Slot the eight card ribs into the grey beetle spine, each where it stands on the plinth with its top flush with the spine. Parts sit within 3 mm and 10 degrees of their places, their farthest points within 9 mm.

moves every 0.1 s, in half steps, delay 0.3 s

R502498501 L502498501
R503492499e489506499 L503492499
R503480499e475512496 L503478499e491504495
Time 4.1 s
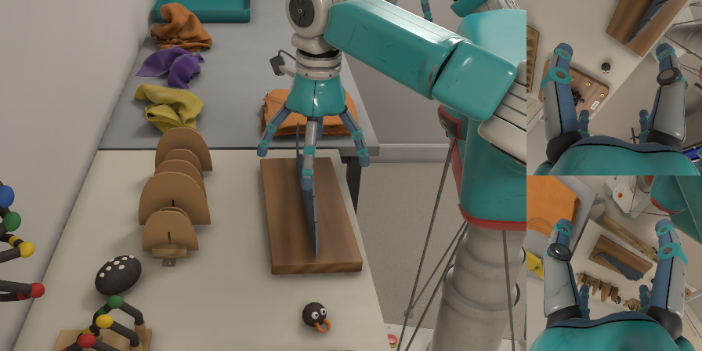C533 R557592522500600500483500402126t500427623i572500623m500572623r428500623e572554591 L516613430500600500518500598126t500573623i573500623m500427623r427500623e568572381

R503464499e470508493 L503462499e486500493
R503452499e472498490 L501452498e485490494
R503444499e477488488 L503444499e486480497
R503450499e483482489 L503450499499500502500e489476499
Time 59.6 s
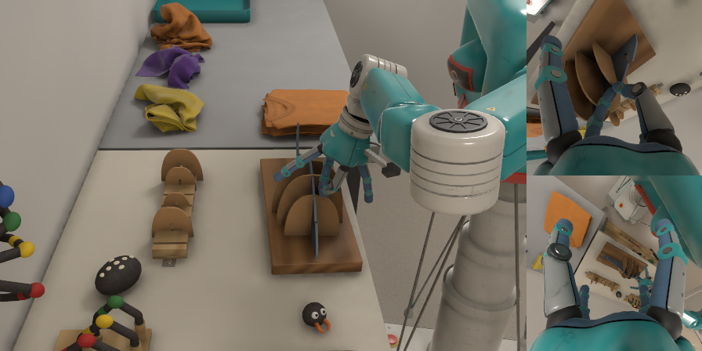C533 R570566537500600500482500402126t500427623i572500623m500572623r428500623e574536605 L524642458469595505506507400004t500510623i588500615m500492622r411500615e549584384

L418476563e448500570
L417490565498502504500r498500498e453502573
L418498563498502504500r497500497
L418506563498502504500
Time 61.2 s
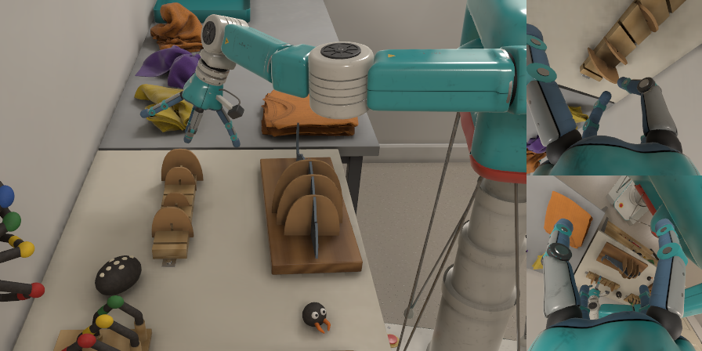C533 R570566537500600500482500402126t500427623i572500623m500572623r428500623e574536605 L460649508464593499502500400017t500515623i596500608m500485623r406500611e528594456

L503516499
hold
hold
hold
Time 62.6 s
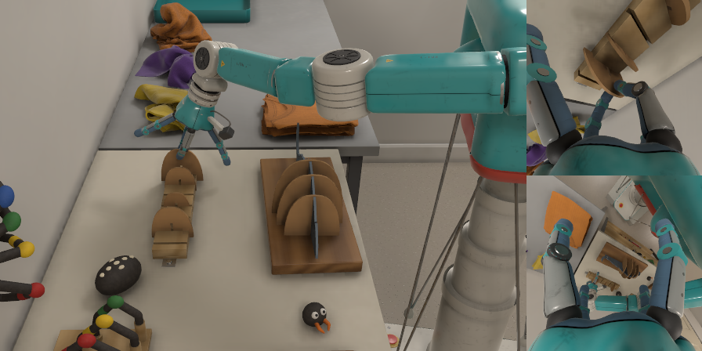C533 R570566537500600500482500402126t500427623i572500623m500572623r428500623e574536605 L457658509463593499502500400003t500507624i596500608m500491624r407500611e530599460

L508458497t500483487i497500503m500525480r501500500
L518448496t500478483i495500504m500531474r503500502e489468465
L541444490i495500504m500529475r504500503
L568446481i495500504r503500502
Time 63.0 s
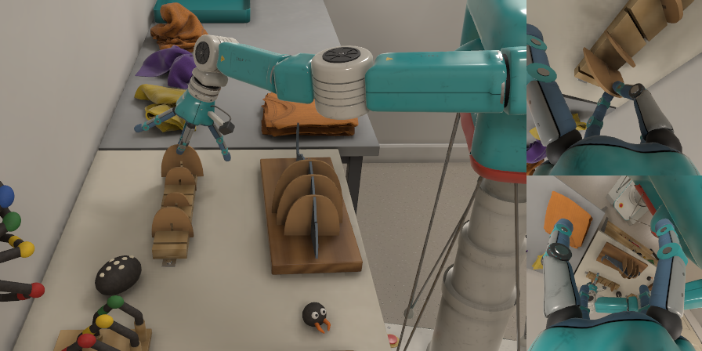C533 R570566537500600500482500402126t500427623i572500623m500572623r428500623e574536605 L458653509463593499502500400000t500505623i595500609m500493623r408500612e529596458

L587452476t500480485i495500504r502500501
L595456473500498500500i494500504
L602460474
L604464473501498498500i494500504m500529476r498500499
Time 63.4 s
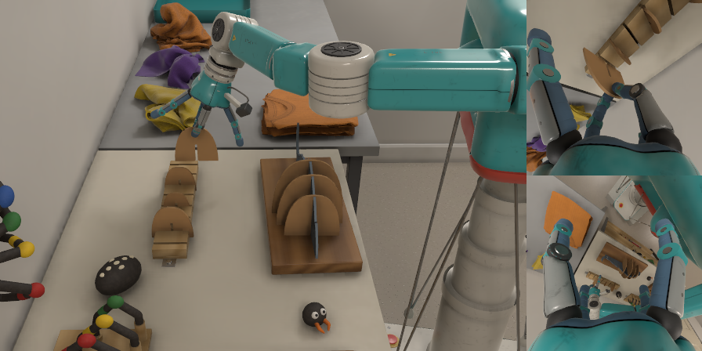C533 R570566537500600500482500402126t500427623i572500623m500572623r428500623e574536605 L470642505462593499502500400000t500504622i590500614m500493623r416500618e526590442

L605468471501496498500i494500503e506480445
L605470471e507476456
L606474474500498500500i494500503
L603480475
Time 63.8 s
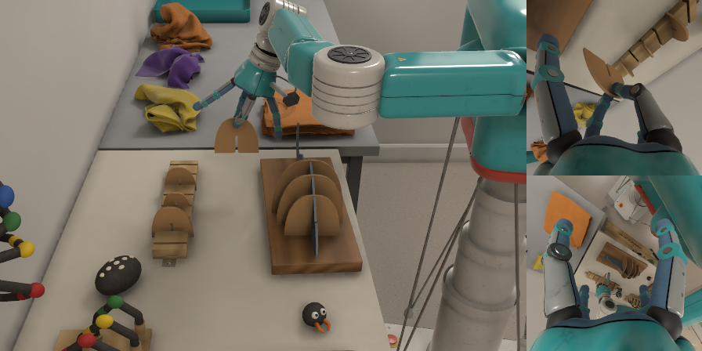C533 R570566537500600500482500402126t500427623i572500623m500572623r428500623e574536605 L492635499462593498504500400000t500504622i583500618m500494623r417500619e527585428

L592488476
L575494481i497500502
L548500489
L523504494
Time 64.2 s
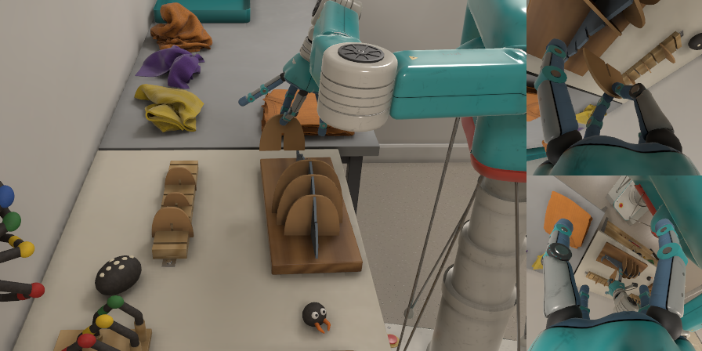C533 R570566537500600500482500402126t500427623i572500623m500572623r428500623e574535605 L513631493461592498505500400000t500504622i578500621m500494623r416500618e528583421

L510504498
hold
hold
hold
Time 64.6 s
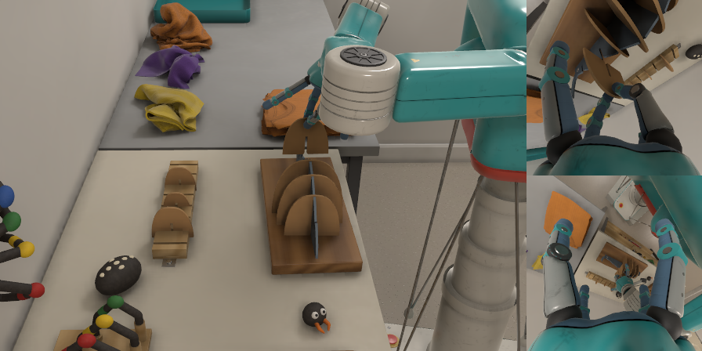C533 R570566537500600500482500402126t500427623i572500623m500572623r428500623e574535605 L520632491462592498505500400000t500504622i576500622m500494623r416500618e528583421

hold
L498504499503500499500
L498510499
L499514497
L501514498
L502518501
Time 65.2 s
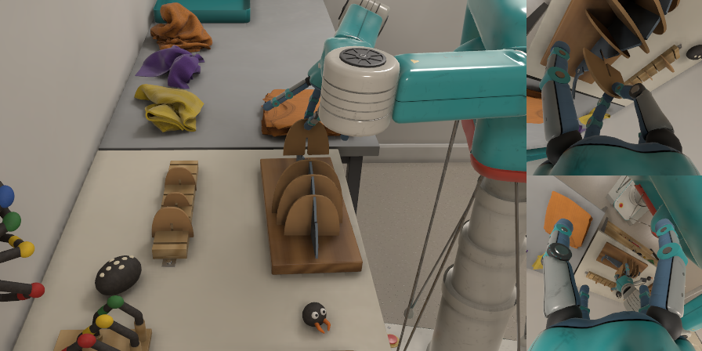C533 R570566537500600500482500402126t500427623i572500623m500572623r428500623e574535605 L520633491462593499505501400000t500504622i576500622m500494623r416500618e529584420

L502522501
L501528498
L501536498
L501532498
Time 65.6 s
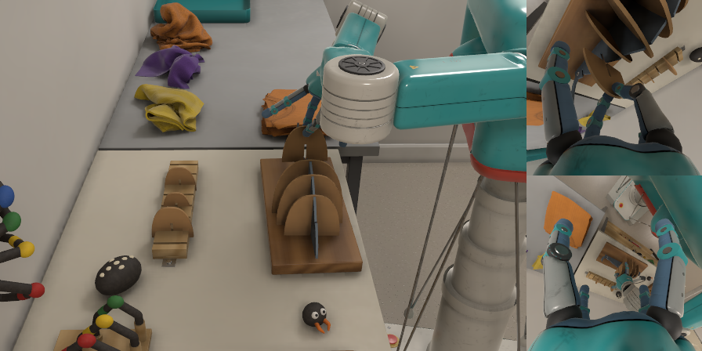C533 R570566537500600500482500402126t500427623i572500623m500572623r428500623e574535605 L519637491462593499505501400000t500504622i576500622m500494623r416500618e529587420

L501524498
L503518499
L503516499
L502514501
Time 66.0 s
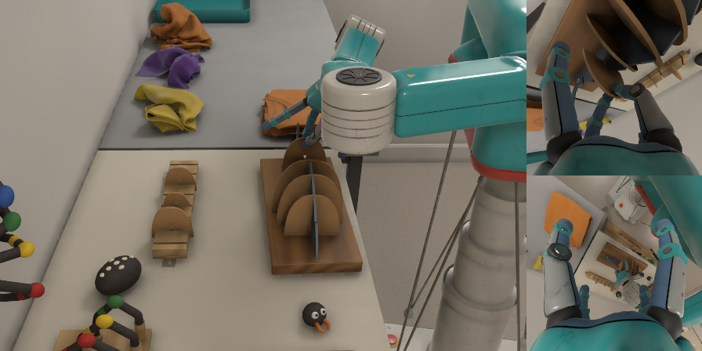C533 R570566537500600500482500402126t500427623i572500623m500572623r428500623e574535605 L519643491462593499505501400000t500504622i576500622m500494623r416500618e529591419

L501512503
L502512501500500500500
L501508498
L503506499
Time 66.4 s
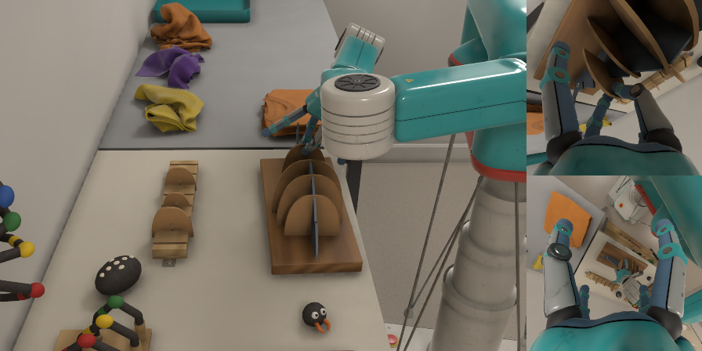C533 R570566537500600500482500402126t500427623i572500623m500572623r428500623e574535605 L519646491462593499505501400000t500504622i576500622m500494623r416500618e529592420

hold
hold
hold
hold
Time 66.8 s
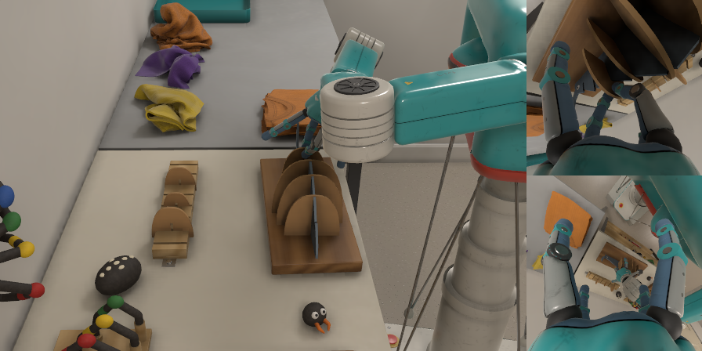C533 R570566537500600500482500402126t500427623i572500623m500572623r428500623e574535605 L519648491462592499505501400000t500504622i576500622m500494623r416500618e529593420

L500496500t500489493m500517489
L500492500t500501500m500501500
L503486499t500501500m500499500
L504478500498498499500t500502500m500497500
L504474500t500503499m500497499
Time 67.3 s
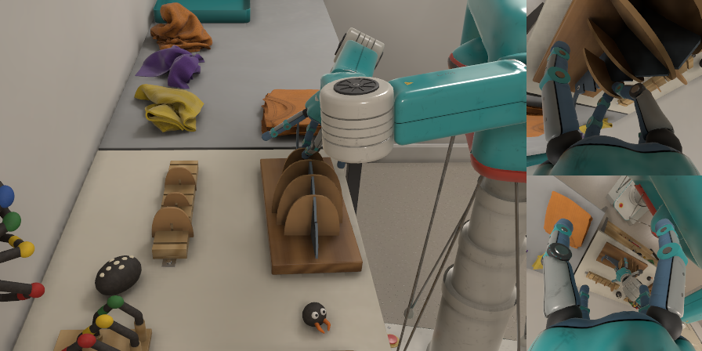C533 R570566537500600500482500402126t500427623i572500623m500572623r428500623e574535605 L519647491462593499505501400000t500506623i576500622m500493623r416500618e529593420

L505476503t500505499i506500497m500496499r497500498
L504484500t500505500i512500493r493500494
Li513500492
Li511500493r495500496
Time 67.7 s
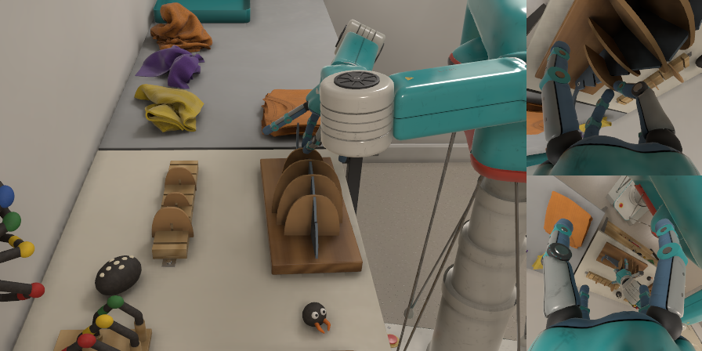C533 R570566537500600500482500402126t500427623i572500623m500572623r428500623e574535605 L520643491463593498506500400006t500509622i576500622m500490623r415500618e528590420

Li510500493r491500492
L502498501t500496500i509500493m500503500r491500493
L508498502m500504500
L513498500t500495500
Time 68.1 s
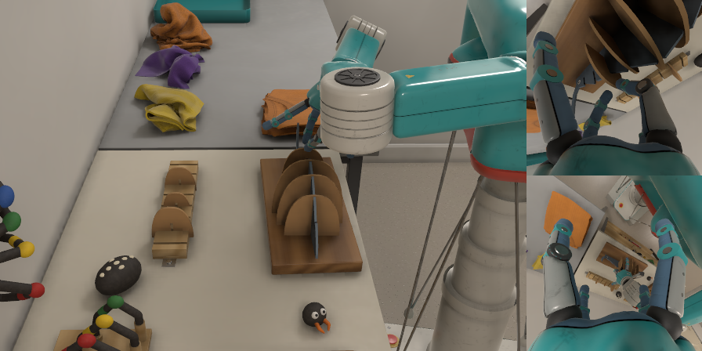C533 R570566537500600500482500402126t500427623i572500623m500572623r428500623e574535605 L520642491463593498506500400012t500513623i590500613m500487623r412500615e528590420

L515498501t500495500m500505500
L513500500t500496500m500505500
L507506499t500495500
L503512499m500505500
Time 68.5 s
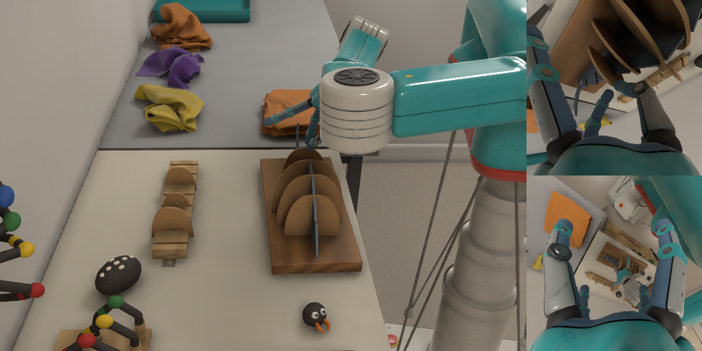C533 R570566537500600500482500402126t500427623i572500623m500572623r428500623e574535605 L522643492463593498506501400003t500507623i596500608m500491623r405500610e528590421

L500522500t500497498i499500501m500505497
L500530500t500495497i496500503m500509495r501500501
L501532498498500499500t500494497i495500504m500509495r502500502
L501528498i495500504r503500503
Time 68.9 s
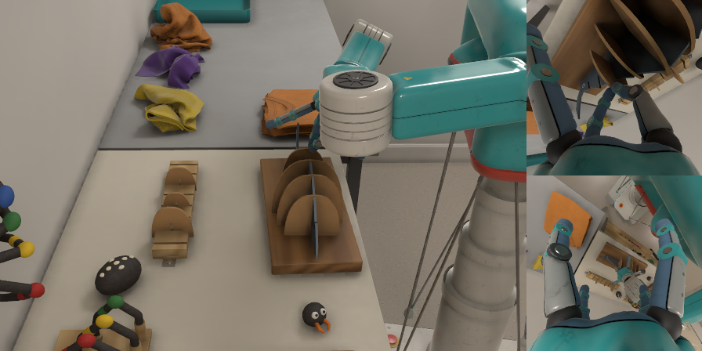C533 R570566537500600500482500402126t500427623i572500623m500572623r428500623e574535605 L523645492462593498506501400000t500503623i596500608m500495624r405500610e528592421

L500520500i495500504
L500516500r503500502
Li496500503
Li497500502r502500501
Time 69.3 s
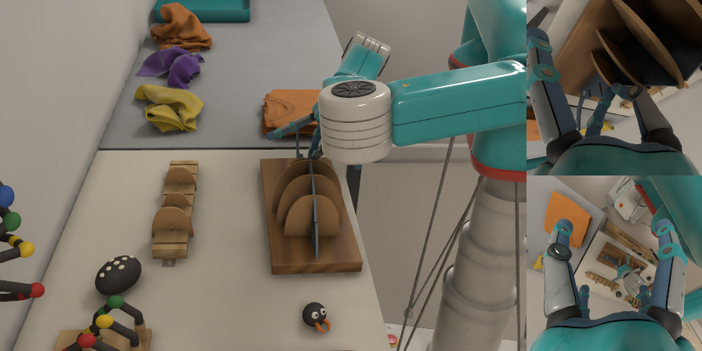C533 R570566537500600500482500402126t500427623i572500623m500572623r428500623e574535605 L523650492463593498506500400000t500503623i590500613m500494623r408500612e529595422

Lr504500502
Lr504500503
hold
hold
L500496500t500496497m500508495r500500501
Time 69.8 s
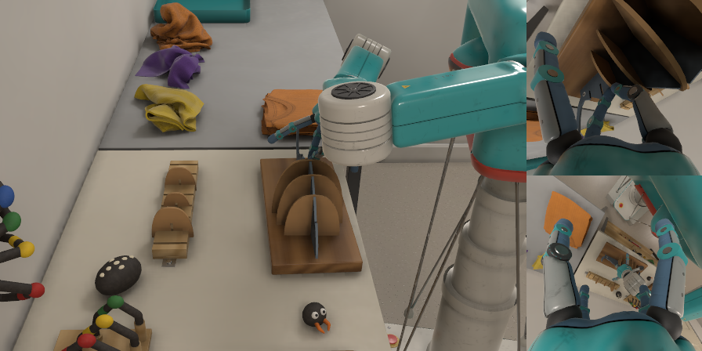C533 R570566537500600500482500402126t500427623i572500623m500572623r428500623e574535605 L523651492462593498506500400000t500503623i587500616m500494623r412500615e529595422

L498482499t500503499i504500497m500501498r496500497
L489456494t500509500i508500494m500493499r492500494e498468490
L477432488t500511500i509500493m500490500r492500494e500452482
L454430476m500491501r493500495e507452470
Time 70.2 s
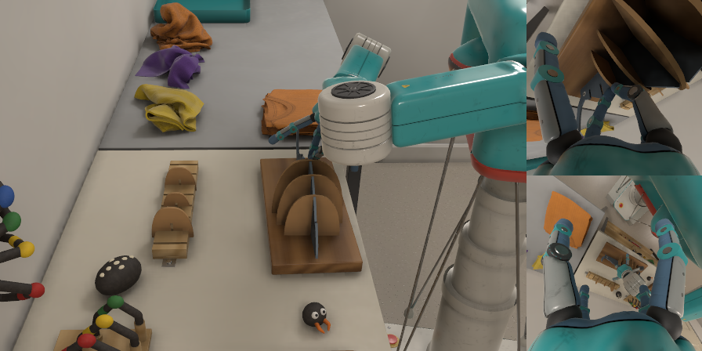C533 R570566537500600500482500402126t500427623i572500623m500572623r428500623e574536605 L523649492463593498506500400000t500504623i587500615m500494623r412500615e529595422

L430440466
L414456457501502498500
L409470455
L405482453
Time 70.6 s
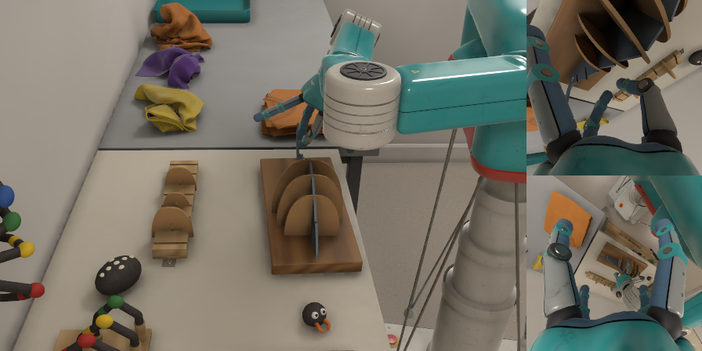C533 R570566537500600500482500402126t500427623i572500623m500572623r428500623e574536605 L513636487463593497506500400016t500515623i596500609m500486623r405500610e530585415

L406490455498502499500
L407500454
L405508453501502498500
L407520454501502498500
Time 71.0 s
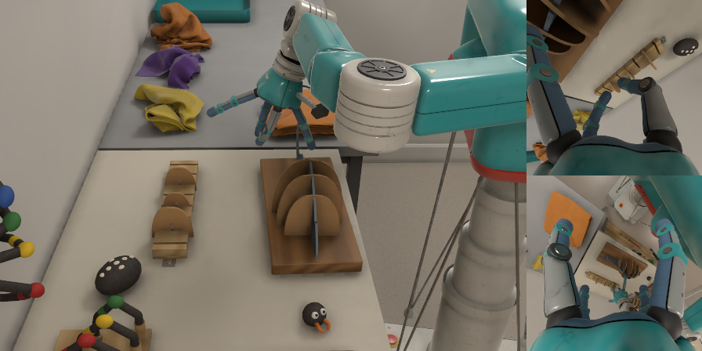C533 R570566537500600500482500402126t500427623i572500623m500572623r428500623e574536605 L492632477465594498504500400017t500515623i596500609m500485623r404500608e532583409

L409530457
L418546459500502500500
L426558464500502500500
L443572470
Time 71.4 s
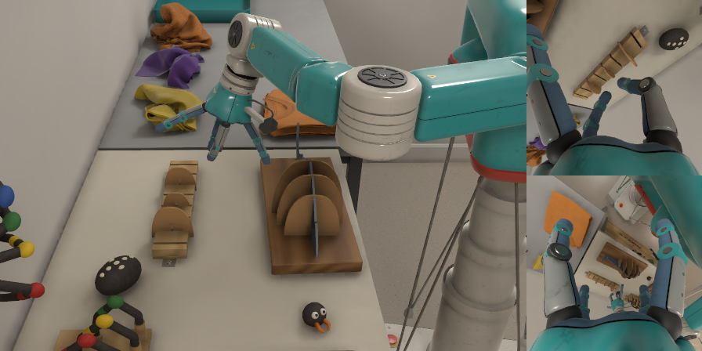C533 R570566537500600500482500402126t500427623i572500623m500572623r428500623e574536605 L472637468466594499503500400017t500515623i596500609m500485623r404500608e532586409

L463580481
L482570491
L496552498
L503530499e497510505
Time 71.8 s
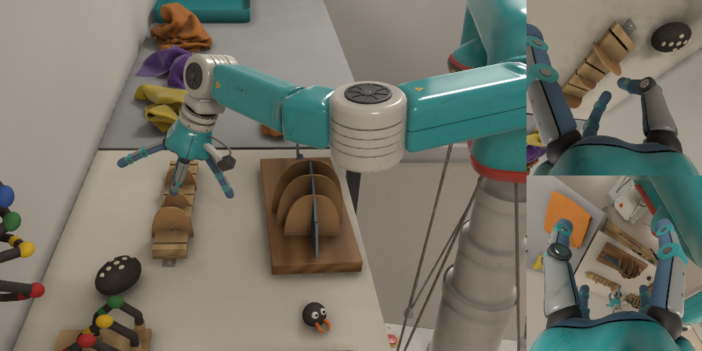C533 R570566537500600500482500402126t500427623i572500623m500572623r428500623e574536605 L459652462467594499502500400017t500515623i596500609m500485623r404500608e531594414

L503514499
hold
L502498501
hold
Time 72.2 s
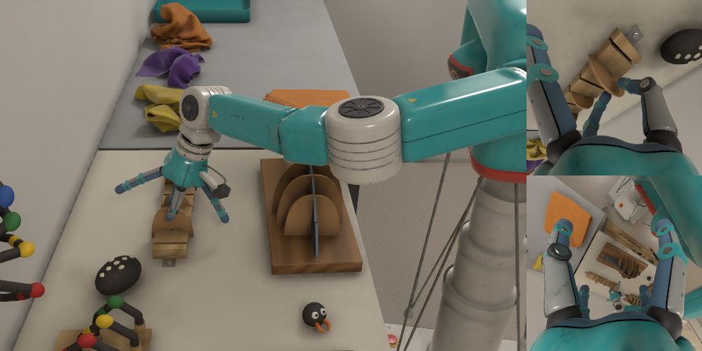C533 R570566537500600500482500402126t500427623i572500623m500572623r428500623e574536605 L458661461466594499502500400017t500515623i596500609m500485623r404500608e531598415

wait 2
Lt500496500m500505500
L504498502
Lt500496500m500505500
Lt500495500m500506500
Lm500506500
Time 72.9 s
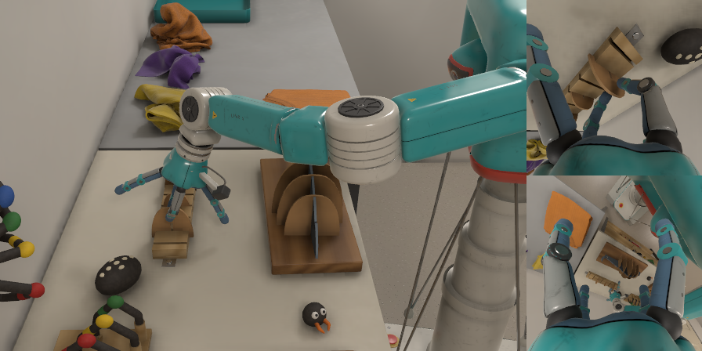C533 R570566537500600500482500402126t500427623i572500623m500572623r428500623e574536605 L458661461466594499503500400012t500513623i596500609m500487623r404500608e531598415

L503494499t500496500
L503484499t500495500m500506499
L502472501499500502500t500496498m500507496
L505462503t500489492i496500503m500519487r503500503
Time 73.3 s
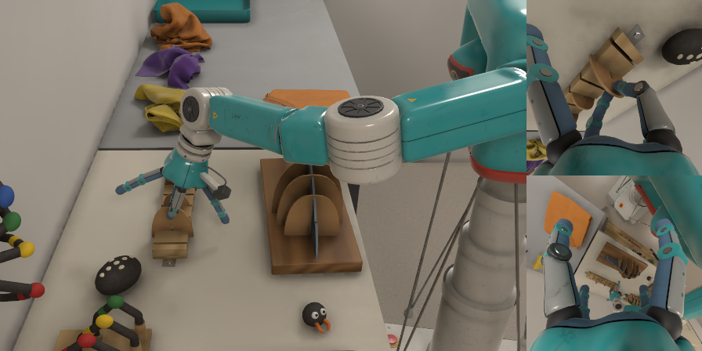C533 R570566537500600500482500402126t500427623i572500623m500572623r428500623e574536605 L458661462466594499503500400002t500508623i596500609m500493624r404500608e531598415

L514456507t500482486i495500504m500528477r505500504
L535454520t500479484i495500504m500529475
L556454536i495500504r505500504
L573454547t500480486i495500504m500528477r505500504
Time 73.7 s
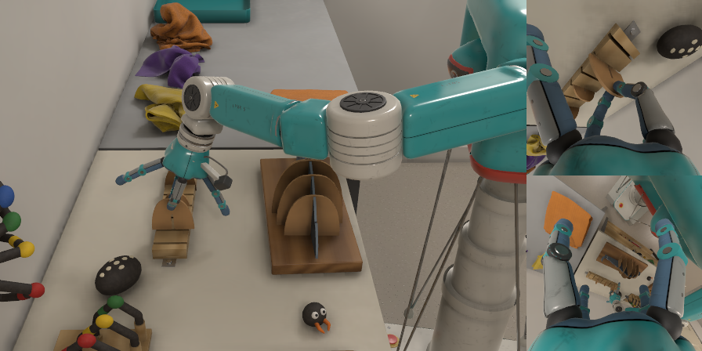C533 R570566537500600500482500402126t500427623i572500623m500572623r428500623e574536605 L460654462466594499502500400000t500507622i593500611m500495623r405500610e531594413

L581456552i494500504r505500504
L585458553503498499500i494500504r506500504
L585460553503496499500t500481486i494500504r506500504
L587462554i494500503r506500504e493478517
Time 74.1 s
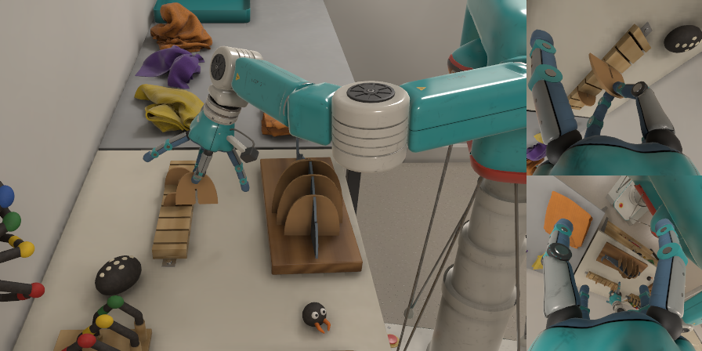C533 R570566537500600500482500402126t500427623i572500623m500572623r428500623e574536605 L474645472465594499502500400000t500506622i588500615m500495622r411500615e532590411

L589464555500498500500i494500503r506500503
L590468556i494500503
L590474556501498498500i495500503
L591478559i496500502r504500502
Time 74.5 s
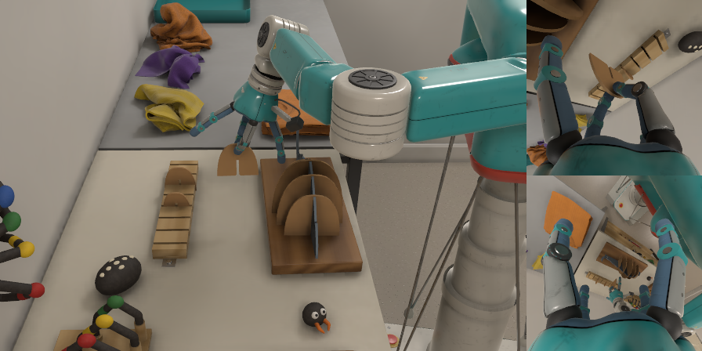C533 R570566537500600500482500402126t500427623i572500623m500572623r428500623e574536605 L493637483465594499505501400000t500506622i581500619m500495622r418500619e531586413

L588486557
L573502547
L555516533500498500500
L531518518
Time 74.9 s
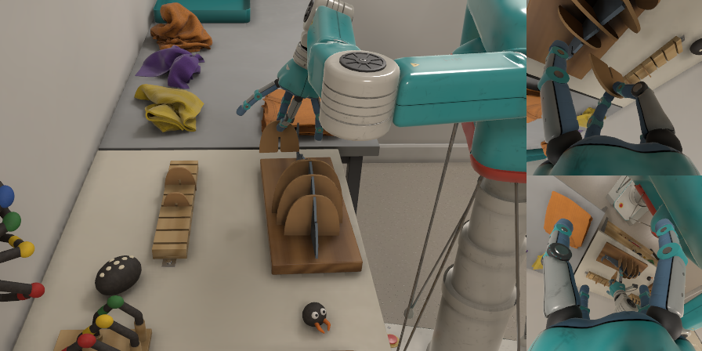C533 R570566537500600500482500402126t500427623i572500623m500572623r428500623e574536605 L512633495465594499506501400000t500506622i576500622m500495622r423500621e528584423

L514514507
L504508500
hold
hold
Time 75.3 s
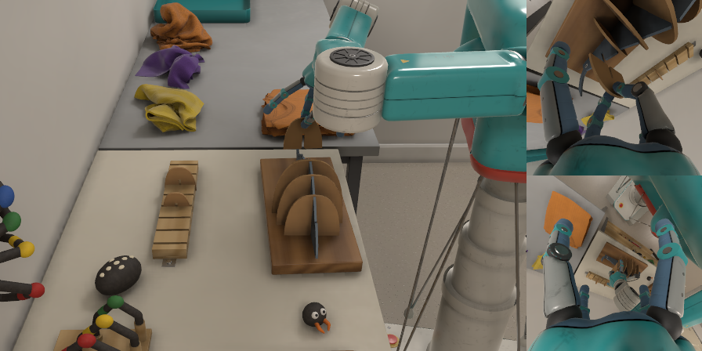C533 R570566537500600500482500402126t500427623i572500623m500572623r428500623e574536605 L519636500465594498507501400000t500506622i575500622m500495622r424500622e527587429

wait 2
L500504500502502501500
L499510502504502502500
L500512500
L500514500
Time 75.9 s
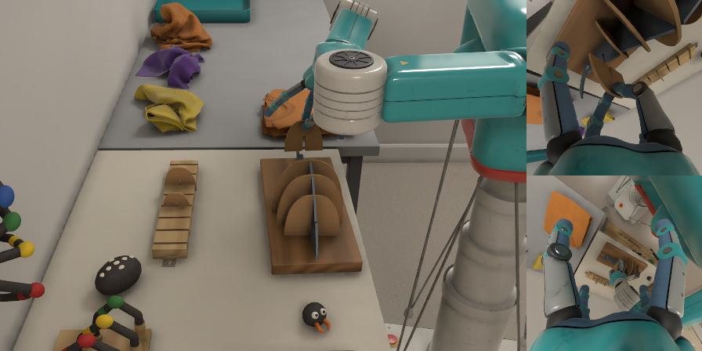C533 R570566537500600500482500402126t500427623i572500623m500572623r428500623e574536605 L519637500465594499506501400000t500506622i575500622m500495622r424500622e527588428

L502516501
L502518501
L501524498
L502530496
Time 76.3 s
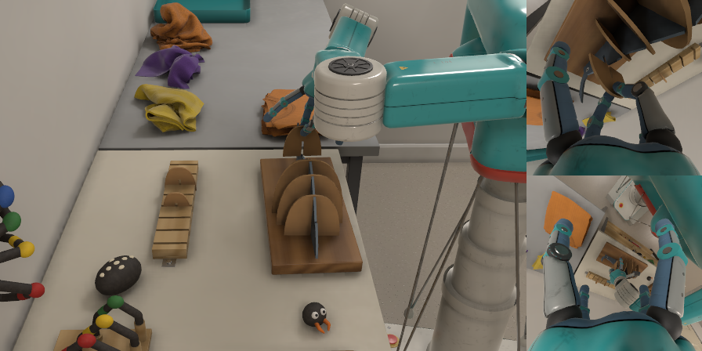C533 R570566537500600500482500402126t500427623i572500623m500572623r428500623e574536605 L519641500465594500506502400000t500506622i575500622m500495622r424500622e527590428

L502530496
L501524498
L501518498
L503514499
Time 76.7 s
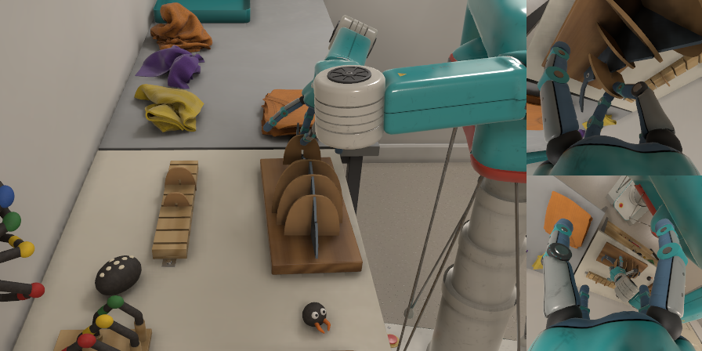C533 R570566537500600500482500402126t500427623i572500623m500572623r428500623e574536605 L519646500465594500505503400000t500506622i575500622m500495622r424500622e527593427

L502512501
L501512503500500500500e499502502
L500512500
L501508498
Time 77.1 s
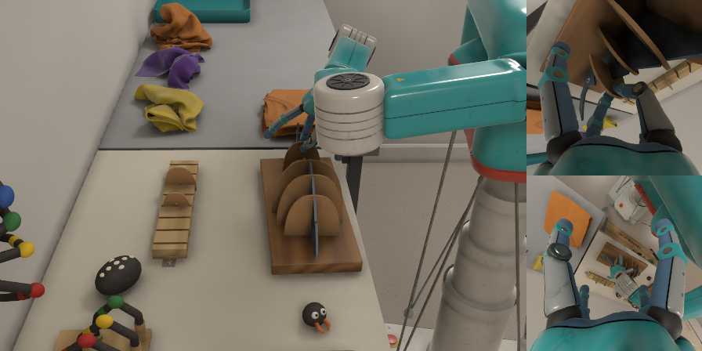C533 R570566537500600500482500402126t500427623i572500623m500572623r428500623e574536605 L519649500464593501505503400000t500506622i575500622m500495622r424500622e527595428

hold
hold
hold
hold
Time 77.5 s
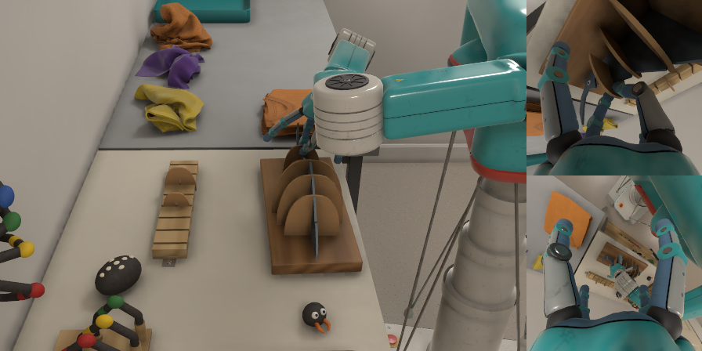C533 R570566537500600500482500402126t500427623i572500623m500572623r428500623e574536605 L519651500465593501505503400000t500506622i575500622m500495623r424500622e527595428

hold
L501496498t500490494m500516490
L501494498t500500499m500501500
L503486499498500499500t500502500m500499500
L503478499496500498500t500502500m500498500
L503474499t500503500m500497499
L504476500496498498500t500503500
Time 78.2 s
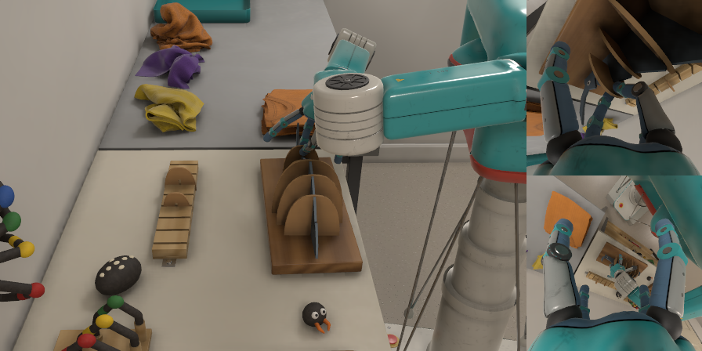C533 R570566537500600500482500402126t500427623i572500623m500572623r428500623e574536605 L519651500465594501505503400000t500507622i575500622m500494624r424500622e527595428

L504484500
Li509500495m500496500r491500495
Li512500494r488500493
Lt500501501i512500493r486500491
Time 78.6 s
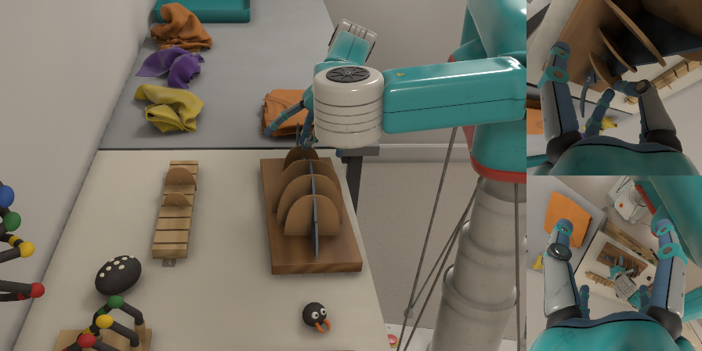C533 R570566537500600500482500402126t500427623i572500623m500572623r428500623e574536605 L519646500466594498506500400006t500511622i575500622m500491623r424500622e527592429

Lt500498501i515500489m500504500r485500490
L507496499t500497501m500504500
L512498499t500496500
L512498499t500495500i504500497m500505500
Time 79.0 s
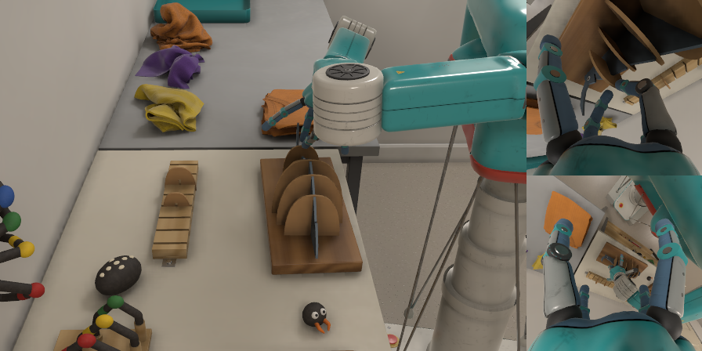C533 R570566537500600500482500402126t500427623i572500623m500572623r428500623e574536605 L520646500466594498506500400011t500512623i586500616m500488623r413500615e527592429

L509500500t500495500
L506504501t500495500m500505500
L504512500t500498499m500503498
L503520499t500494497i497500503m500510495r502500502
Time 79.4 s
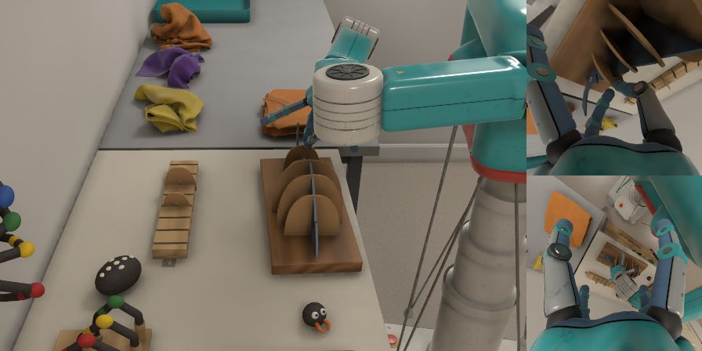C533 R570566537500600500482500402126t500427623i572500623m500572623r428500623e574536605 L521646500466594498506500400001t500507623i596500608m500493623r404500609e527592429

L501528498t500494497i495500504m500509495r505500504
L500528500i495500504
L500524500t500495497i496500503r505500504
L500518500i495500503r505500504
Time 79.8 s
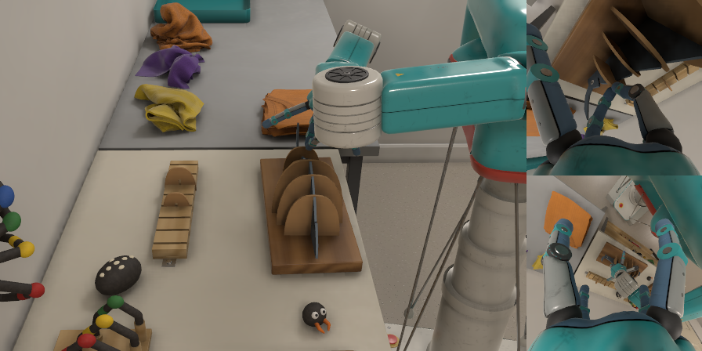C533 R570566537500600500482500402126t500427623i572500623m500572623r428500623e574536605 L522649500466594498506500400000t500504623i596500609m500495623r404500609e527595430

L501514498i495500503
Li496500503r504500502
Lr502500501
hold
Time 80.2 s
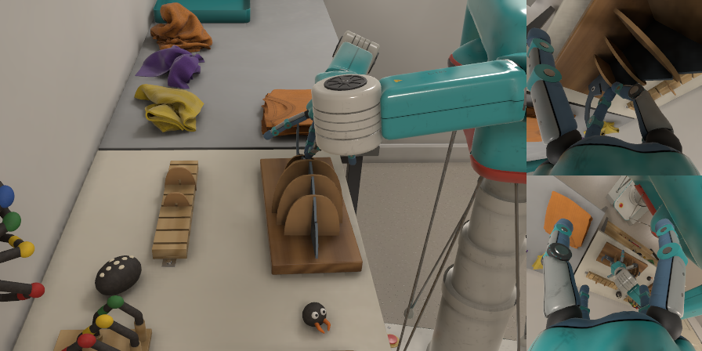C533 R570566537500600500482500402126t500427623i572500623m500572623r428500623e574536605 L522653500466594498506500400000t500504623i589500614m500495623r410500614e527597430

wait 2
L499496497t500497498m500507496
L496484498t500502500i504500497m500500498r496500497
L487466500t500509501i508500494m500493500r493500495
L471452499t500510500i509500493m500490500r491500493
